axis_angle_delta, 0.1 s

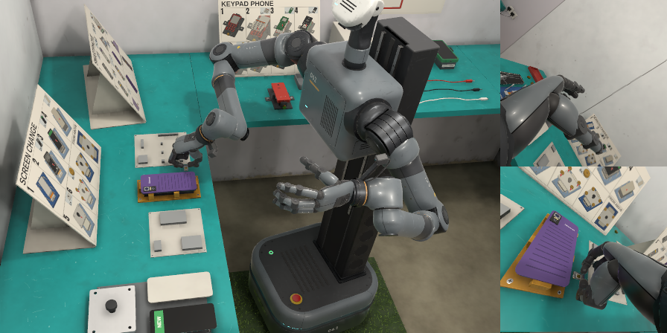R 501 -146 30, -4 -8 -100, 87 -49 1, 3, tips 17 32 107, 25 59 109, 6 44 68, -13 40 60. L 393 318 380, 60 -79 10, -80 -61 -1, 96, tips 17 13 122, 29 -106 124, 6 -107 125, -18 -107 121. Base. Camera 855 1019 1164, -33 -66 -68, -92 39 7

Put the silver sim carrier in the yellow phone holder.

right position: 0.0 0.2 -0.3; rotation: 0.88 -0.34 0.34 0.1; gripper: 0.0; thumb: 0.1 0.3 -0.1; index: 0.0 -0.3 -0.2; middle: 0.0 0.0 0.0; ring: 0.0 0.0 0.1
left position: 0.0 0.0 0.0; rotation: 0.20 -0.75 -0.63 0.1
base: 0.0 0.0 0.0
